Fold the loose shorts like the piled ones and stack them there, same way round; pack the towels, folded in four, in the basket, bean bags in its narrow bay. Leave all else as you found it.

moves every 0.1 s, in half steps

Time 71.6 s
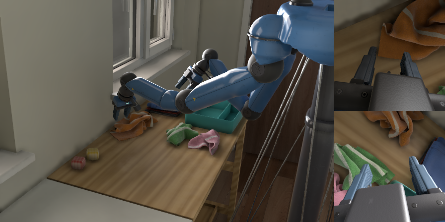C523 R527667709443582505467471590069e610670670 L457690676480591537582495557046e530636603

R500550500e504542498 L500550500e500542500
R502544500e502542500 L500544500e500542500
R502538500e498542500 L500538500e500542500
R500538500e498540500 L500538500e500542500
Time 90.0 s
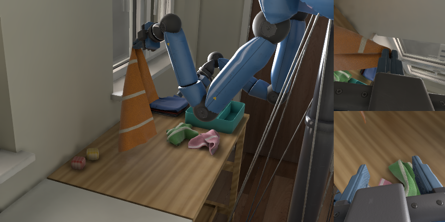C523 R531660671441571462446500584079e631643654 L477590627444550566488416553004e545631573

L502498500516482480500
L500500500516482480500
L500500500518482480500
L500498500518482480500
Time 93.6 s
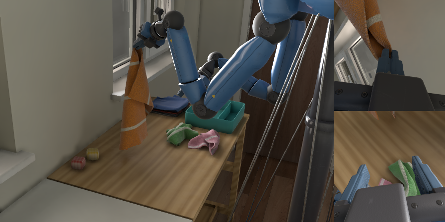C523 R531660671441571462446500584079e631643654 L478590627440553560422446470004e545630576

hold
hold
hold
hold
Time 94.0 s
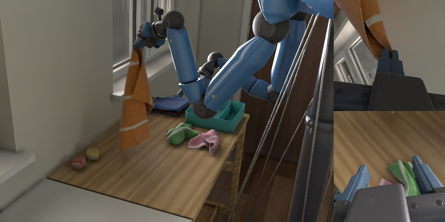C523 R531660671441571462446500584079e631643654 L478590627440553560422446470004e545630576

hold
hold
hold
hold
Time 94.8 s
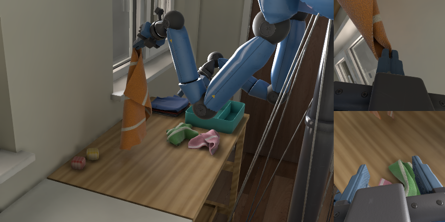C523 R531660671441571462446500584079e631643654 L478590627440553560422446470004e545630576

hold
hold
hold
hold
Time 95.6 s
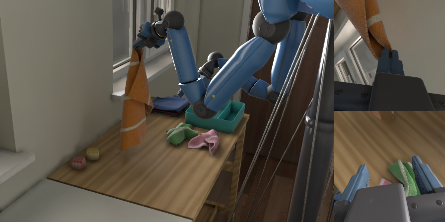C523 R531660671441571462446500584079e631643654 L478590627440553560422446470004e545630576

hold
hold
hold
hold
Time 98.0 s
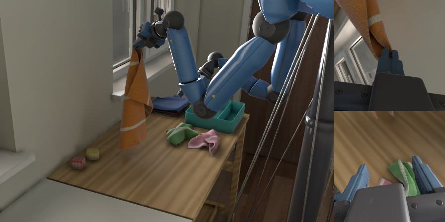C523 R531660671441571462446500584079e631643654 L478590627440553560422446470004e545630576

hold
hold
hold
L502500498503496496500
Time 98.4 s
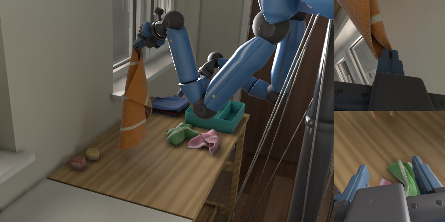C523 R531660671441571462446500584079e631643654 L478590627440553560422446470004e545630576

L502500498507492491500
L500498500511488489500
L500498500514486484500
L500500500516486482500
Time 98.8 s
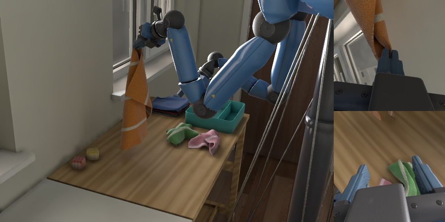C523 R531660671441571462446500584079e631643654 L478590627440554559420453462004e545629576

L500500500516486482500
L500498500514484482500
L500498498514484482500
L500500500516484482500
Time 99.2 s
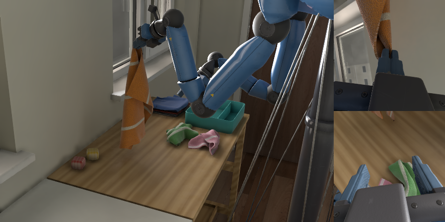C523 R531660671441571462446500584079e631643654 L478590627441556559420471447004e544629577

L502500500516484482500
L502500500514484482500
L500498498514486484500
L500498500512488486500
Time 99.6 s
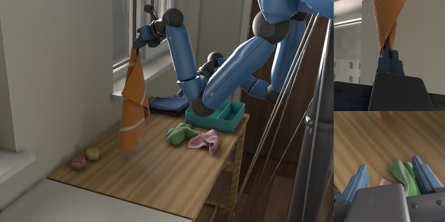C523 R531660671441571462446500584079e631643654 L478590627442557558424488436004e543628577

L500500500509492489500
L500500500505496493500
hold
hold
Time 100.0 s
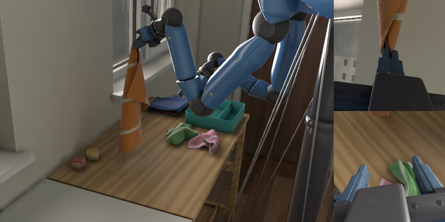C523 R531660671441571462446500584079e631643654 L477590627443557558426495433004e543628577

hold
hold
hold
hold
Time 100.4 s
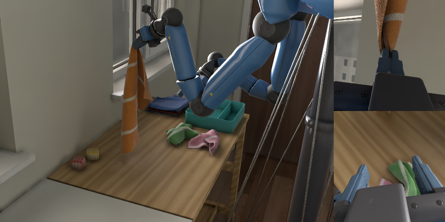C523 R531660671441571462446500584079e631643654 L477590627443557558426494433004e543628577

hold
hold
hold
hold
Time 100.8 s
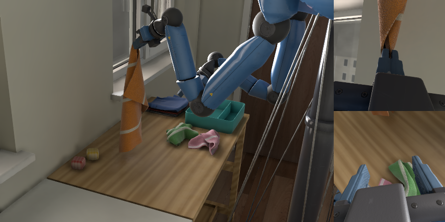C523 R531660671441571462446500584079e631643654 L477590627443557558426494433004e543628577

hold
hold
hold
hold
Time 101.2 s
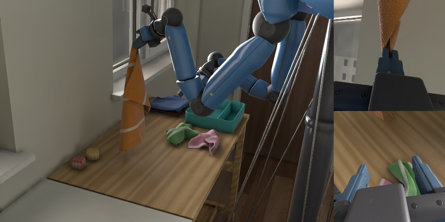C523 R531660671441571462446500584079e631643654 L477590627443557558426494433004e543628577

hold
hold
hold
hold
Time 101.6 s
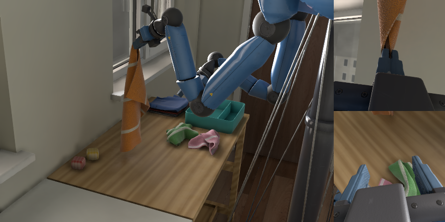C523 R531660671441571462446500584079e631643654 L477590627443557558426494433004e543628577

hold
hold
hold
hold
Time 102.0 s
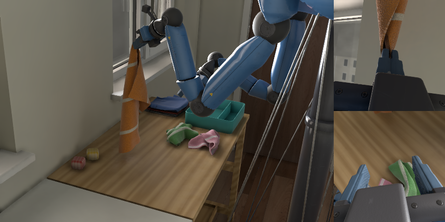C523 R531660671441571462446500584079e631643654 L477590627443557558426494433004e543628577

hold
hold
hold
hold
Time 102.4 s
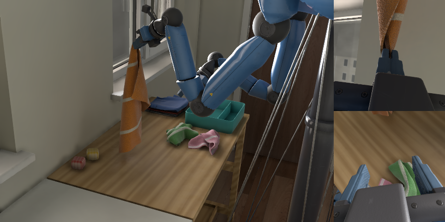C523 R531660671441571462446500584079e631643654 L477590627443557558426494433004e543628577

hold
hold
hold
hold
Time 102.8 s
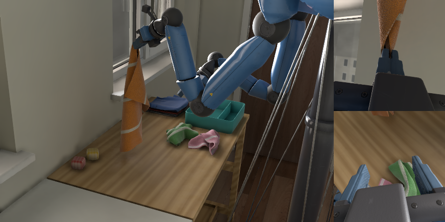C523 R531660671441571462446500584079e631643654 L477590627443557558426494433004e543628577

hold
hold
hold
hold
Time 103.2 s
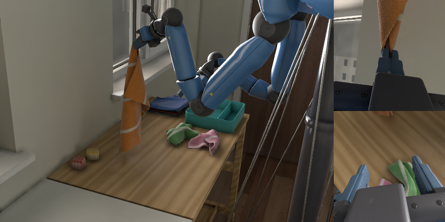C523 R531660671441571462446500584079e631643654 L477590627443557558426494433004e543628577

hold
hold
hold
hold
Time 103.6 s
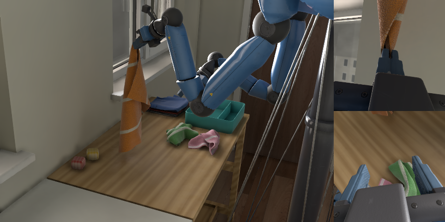C523 R531660671441571462446500584079e631643654 L477590627443557558426494433004e543628577

hold
hold
hold
hold
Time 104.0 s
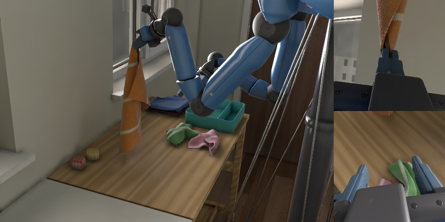C523 R531660671441571462446500584079e631643654 L477590627443557558426494433004e543628577

hold
hold
hold
hold
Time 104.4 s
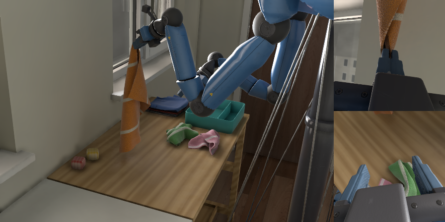C523 R531660671441571462446500584079e631643654 L477590627443557558426494433004e543628577

hold
hold
hold
hold
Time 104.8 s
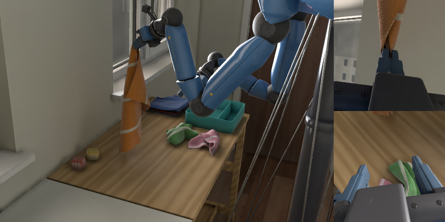C523 R531660671441571462446500584079e631643654 L477590627443557558426494433004e543628577

hold
hold
hold
hold
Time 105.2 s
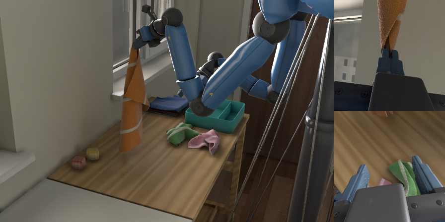C523 R531660671441571462446500584079e631643654 L477590627443557558426494433004e543628577

hold
hold
hold
hold
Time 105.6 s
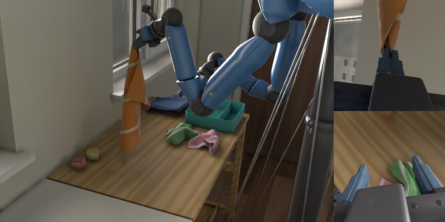C523 R531660671441571462446500584079e631643654 L477590627443557558426494433004e543628577

hold
hold
hold
hold
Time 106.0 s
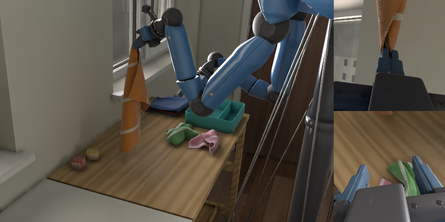C523 R531660671441571462446500584079e631643654 L477590627443557558426494433004e543628577

hold
hold
hold
hold
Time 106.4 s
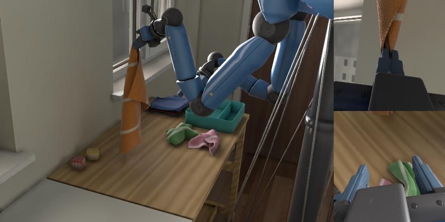C523 R531660671441571462446500584079e631643654 L477590627443557558426494433004e543628577

hold
hold
hold
R498500498
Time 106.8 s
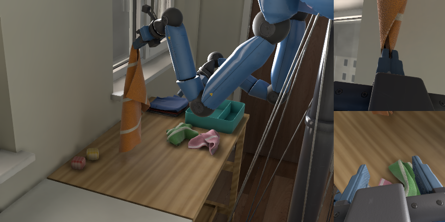C523 R531660671441571462446500584079e631643654 L477590627443557558426494433004e543628577

R487508492498498502500
R472516483495494507495
R455524476493490509500
R442530469491488511491
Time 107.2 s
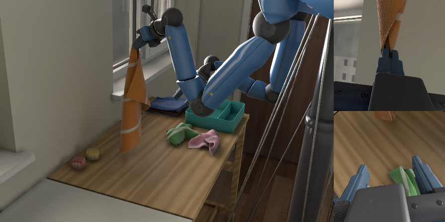C523 R527662668440568458443501582079e628643656 L478590627442557558426494433004e543628577

R435534464489488511500
R435534464490486513496
R437534464490486513500
R437534464490488513496
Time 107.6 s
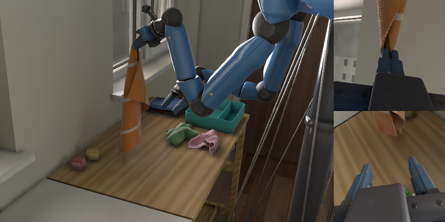C523 R511671659439558445434501575066e619642659 L477590627442557558426494433004e542628577

R437534466489488511500
R437534466489486511496
R437534464490486513500
R439534467490488513500
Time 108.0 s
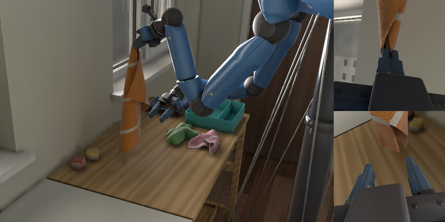C523 R499678652441549436427501568058e606638663 L478590627442557558426494433004e543628577

R452526474491490509500
R465518480495494507500
R483508490
R498500496500498500497
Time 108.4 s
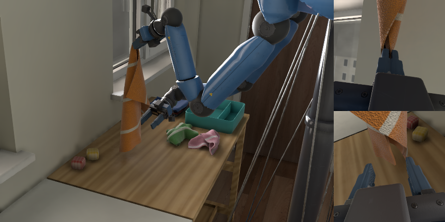C523 R489683647442541429423500563058e595633665 L477590627443557558426494433004e542628577

R502498500500500500497
hold
hold
hold
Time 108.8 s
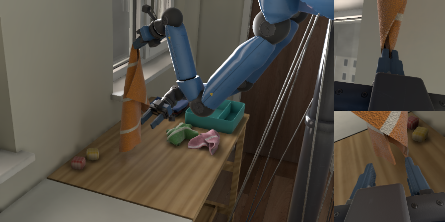C523 R489683647442541429423500563055e595633665 L478590627442557558426494433004e543628577

hold
R500500500
hold
hold
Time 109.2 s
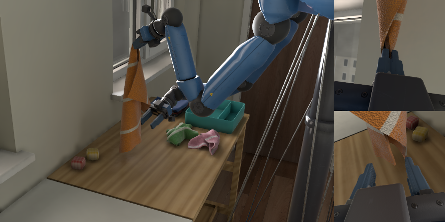C523 R489683647442541429423500563055e595633665 L477590627443557558426494433004e542628577

hold
hold
hold
hold
hold
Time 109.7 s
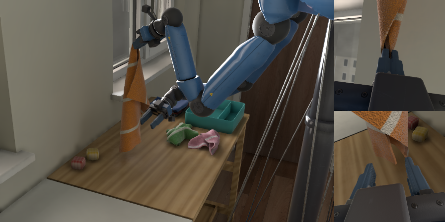C523 R489683647442541429423500563055e595633665 L477590627443557558426494433004e543628577

hold
hold
hold
hold
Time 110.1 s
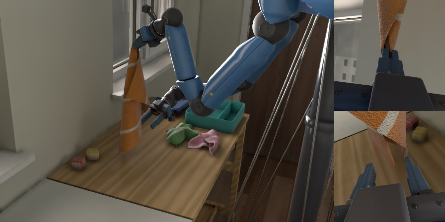C523 R489683647442541429423500563055e595633665 L477590627443557558426494433004e543628577

hold
R497502494500498500489
R493506489500498500487
R488510483
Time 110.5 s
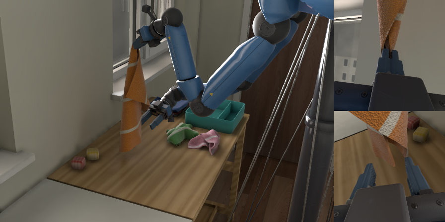C523 R488684646443541429422500563049e593632665 L478590627442557558426494433004e543628577

R485512478
R485512474
R485512474
R487512475
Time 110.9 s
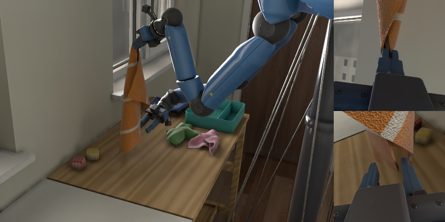C523 R485687641443540429422500563042e589630664 L477590627442557558426494433004e543628577

R489512479
R492506487
R495504493
R498502496
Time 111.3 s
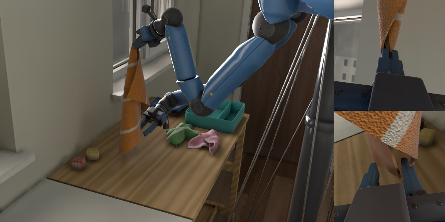C523 R483689637443541429422500563042e586628663 L477590627443557558426494433004e543628577

hold
hold
R500500500500500500460
R500500500500500500460
R500498500500500500460
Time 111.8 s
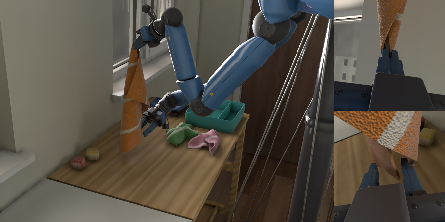C523 R482689637443541429422500563042e585628663 L477590627443557558426494433004e543628577

hold
R502500500500500500465
hold
hold
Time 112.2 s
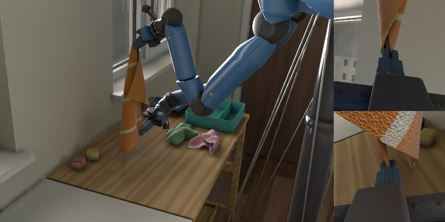C523 R482689637443541429422500563003e585628663 L477590627443557558426494433004e543628577

hold
hold
hold
hold
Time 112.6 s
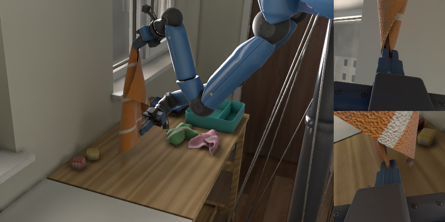C523 R482689637443541429422500563003e585628663 L477590627443557558426494433004e543628577

hold
hold
hold
hold
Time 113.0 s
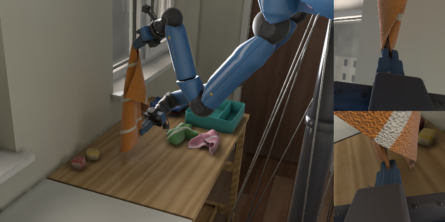C523 R482689637443541429422500563003e585628663 L477590627443557558426494433004e543628577

hold
hold
hold
hold
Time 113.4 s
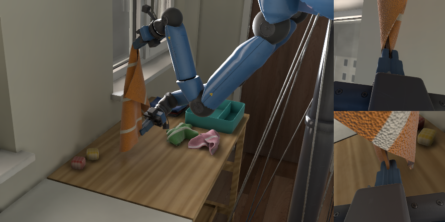C523 R482689637443541429422500563003e585628663 L477590627443557558426494433004e543628577

hold
hold
hold
hold
hold
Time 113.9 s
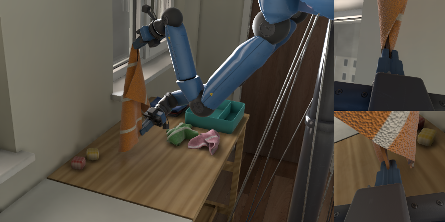C523 R482689637443541429422500563003e585628663 L477590627443557558426494433004e543628577

hold
hold
hold
hold
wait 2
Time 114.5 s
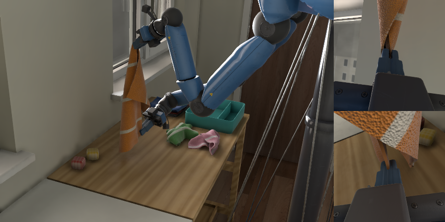C523 R482689637443541429422500563003e585628663 L477590627443557558426494433004e543628577

hold
hold
R507496491498500498500 L498498502500498500500
R513494478495500495500 L495500507
R522490467493500491500 L493500511498498498500
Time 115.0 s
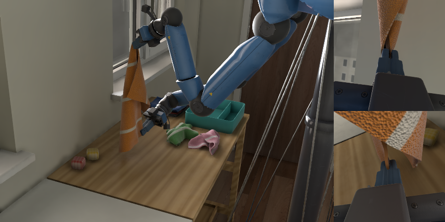C523 R484688635443541428422503563003e587630662 L477590628442558558427494432004e542628578

R529486460491500489500 L489500511496498497500
R531486456491500489500 L488500514496498497500
R529484458491500489500 L488502514496498499500
R529482458488500487500 L488500514498496498500
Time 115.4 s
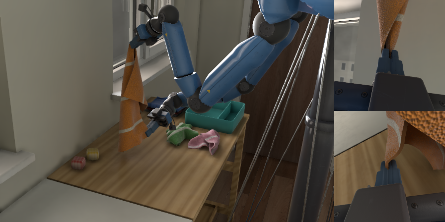C523 R490685626447541426423513563003e596634658 L474590630442561555427493432004e540625581

R529480460488500487500 L488500514498496498500
R529478462488498487500 L488500514496498499500
R530478464488500487500 L488502514496498497500
R528476464489500489500 L488502514
